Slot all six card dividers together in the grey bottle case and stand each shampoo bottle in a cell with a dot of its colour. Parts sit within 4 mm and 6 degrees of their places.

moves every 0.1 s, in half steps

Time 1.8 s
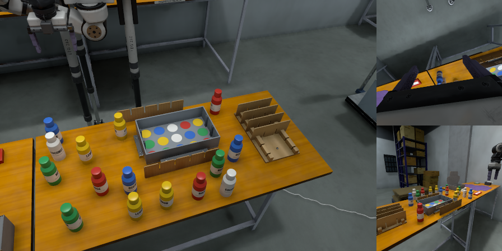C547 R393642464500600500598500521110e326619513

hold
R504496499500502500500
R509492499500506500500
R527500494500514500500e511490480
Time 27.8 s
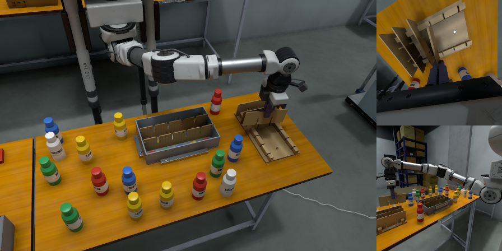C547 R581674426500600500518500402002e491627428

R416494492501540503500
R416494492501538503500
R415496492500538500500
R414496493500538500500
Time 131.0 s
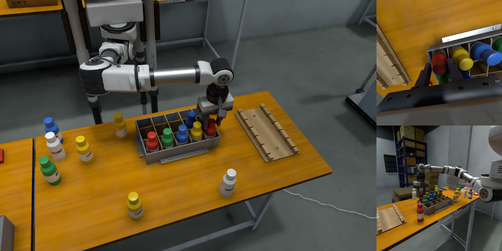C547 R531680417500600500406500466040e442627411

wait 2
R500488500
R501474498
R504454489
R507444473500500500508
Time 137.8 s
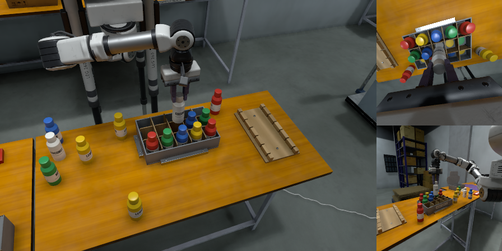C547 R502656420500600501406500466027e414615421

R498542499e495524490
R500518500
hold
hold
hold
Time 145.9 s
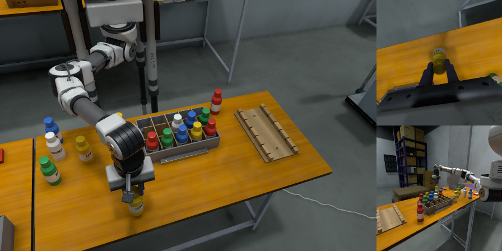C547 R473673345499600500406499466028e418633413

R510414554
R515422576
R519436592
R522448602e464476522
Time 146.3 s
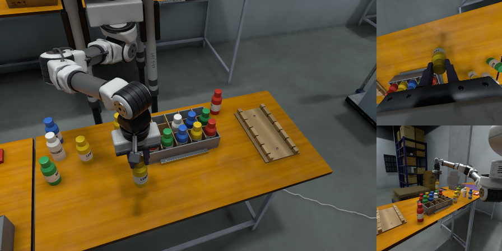C547 R477657361499600500406499466028e413625417

R523454604
R523454604
R523454606
R522454608
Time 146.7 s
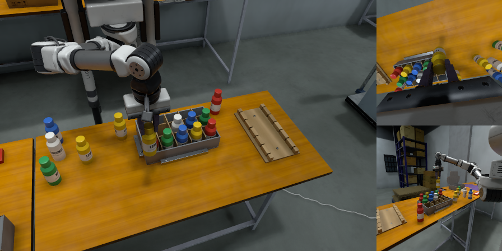C547 R481649380499600500406499466028e407619422

R523454606
R523456606
R523464606
R524480602
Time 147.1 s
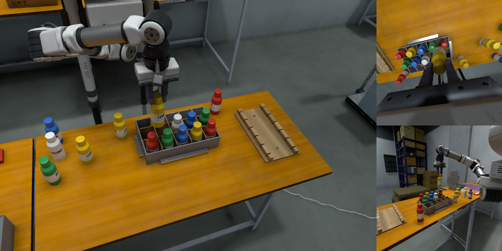C547 R486640405499600500406499466028e405612427

R519514584
R514550561
R509578532
R505588512
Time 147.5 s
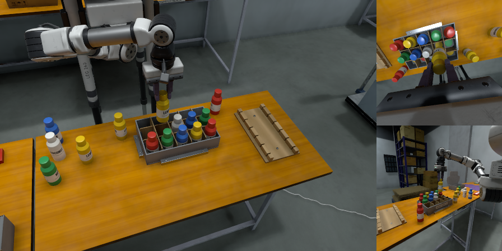C547 R489651415499600500406499466028e403613427

R501570503
R500544500
R500520500
hold
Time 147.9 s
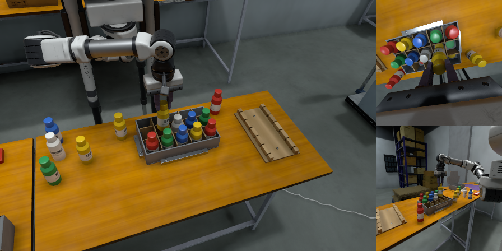C547 R489660416499600501406499466028e401617426

hold
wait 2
R500508500
R500520500
R500536500
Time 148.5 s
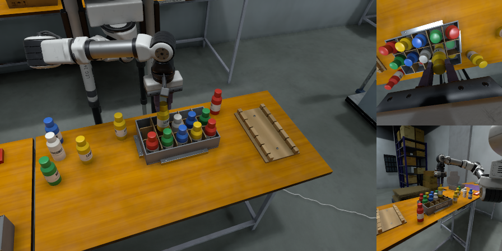C547 R489662416499600501406499466028e401618426

R500548500e493528489
R498558499
R500562500
R500552500
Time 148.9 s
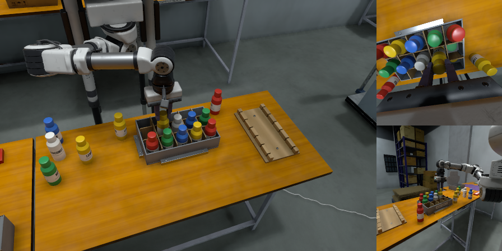C547 R489673416499600501406500466028e400624423

R500538500
R500524500
R500516500
R500508500
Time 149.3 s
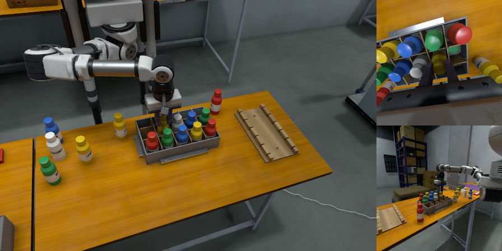C547 R489679416499600501406500466028e399626423

hold
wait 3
R500500500500500500512
hold
hold
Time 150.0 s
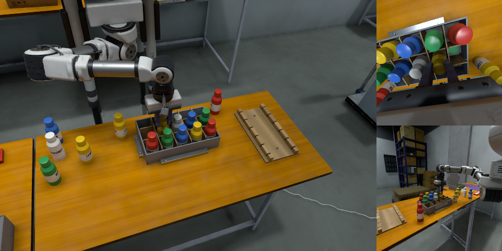C547 R489680416499600500406500466030e399627423

hold
hold
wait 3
R500488500
R500474500
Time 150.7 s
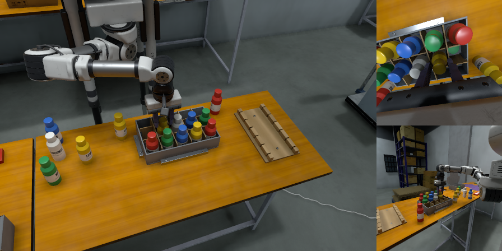C547 R489680416499600501406500466040e399626423

R496452499
R489438496
R468446483
R444468472500500500508
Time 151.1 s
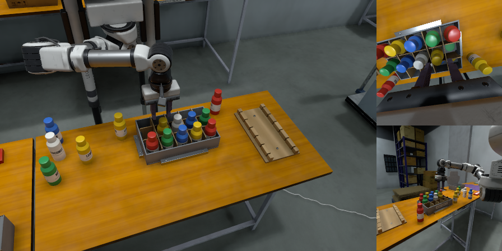C547 R486668414499600500406500466040e397622426

R421486458
R408496452
R405500449
R403502448
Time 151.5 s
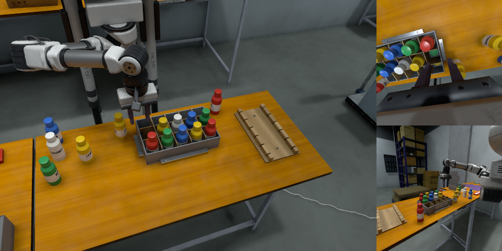C547 R468666405500600500406500466040e385626433

R403500448e448500551
R403500448e457494549
R403498448e461504542
R403500448
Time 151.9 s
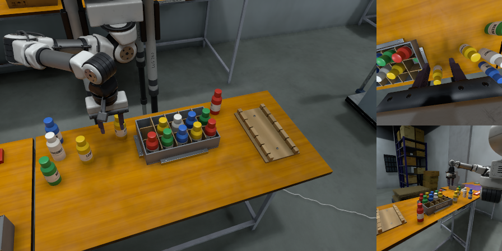C547 R448666394500600501406500466048e375628443

R403502448e474498536
R405500449e480482538
R405498451e485488529
R403500448
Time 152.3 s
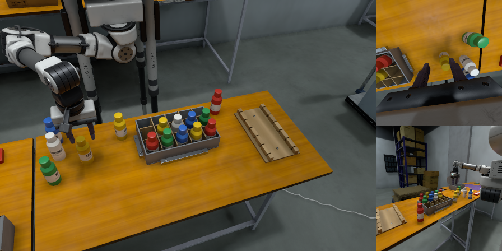C547 R428666383500600501406500466048e370627449

R403502448
R407500449
R419502457
R435508467
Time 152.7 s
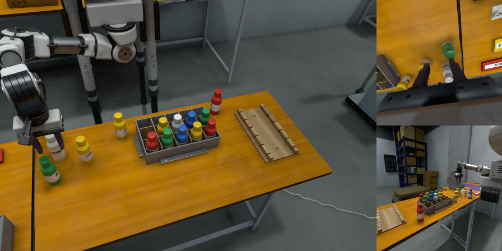C547 R409667373500600501406500466048e369629451

R461516479
R483520488
R497514497
R500506500
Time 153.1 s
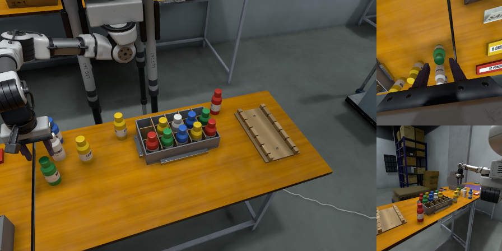C547 R403670370500600501406500466048e368631450

hold
hold
hold
R499512502
R499526504
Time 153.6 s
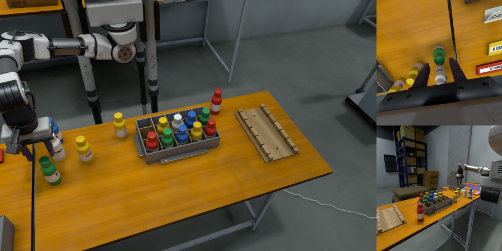C547 R403672370500600500406500466048e368631451

R499542502
R499548502
R499542502
R500528500
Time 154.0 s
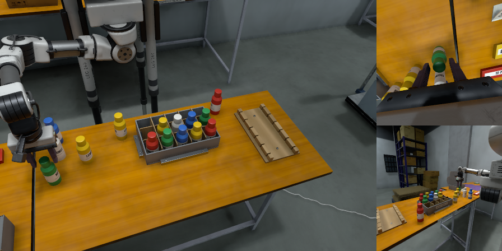C547 R403680371500600500406500466048e366636451

R500512500
hold
hold
R500500500500500500474
hold
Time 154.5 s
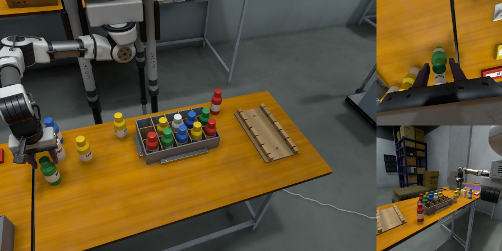C547 R403681371500600500406500466048e366636451

hold
hold
hold
hold
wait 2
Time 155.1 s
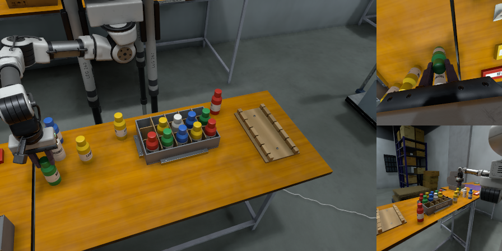C547 R403681371500600500406500466027e366636451

R500488500
R500472500
R502446501
R504422501
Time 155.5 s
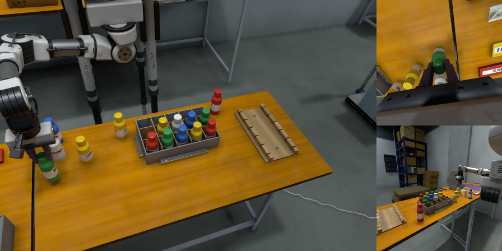C547 R403674371500600500406500466027e367634451

R511404506
R521398513
R541406524
R559418532
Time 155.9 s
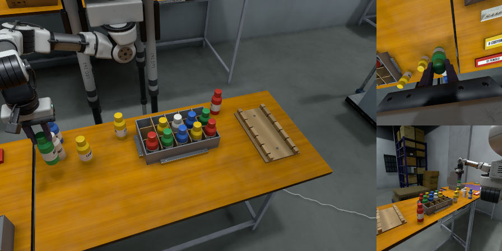C547 R409654374500600500406500466027e371623451

R577442541
R587462549
R592484553
R595496551
